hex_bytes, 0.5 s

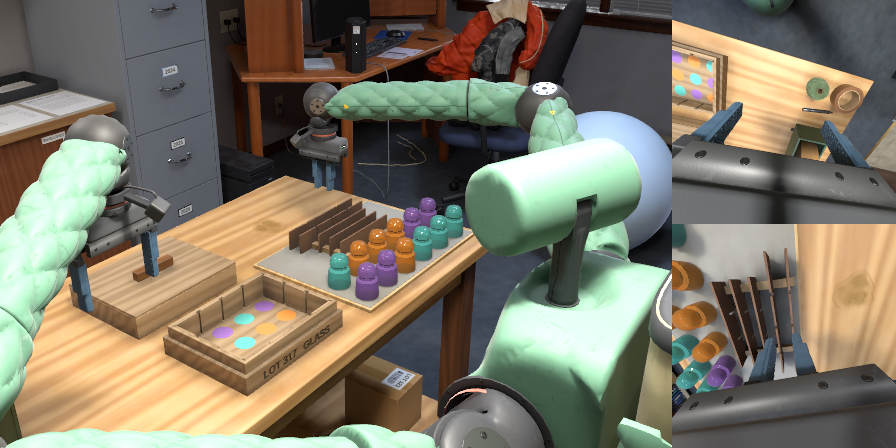R -40 734 1751, 0 100 0, -86 0 52, 24. L -320 558 969, 0 100 0, -58 0 -81, 110. Base. Camera 883, -1 43 90, 100 2 0

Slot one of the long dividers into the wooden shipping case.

79089697E7F87FC90FC8E8047FE7FD800800800000800800800
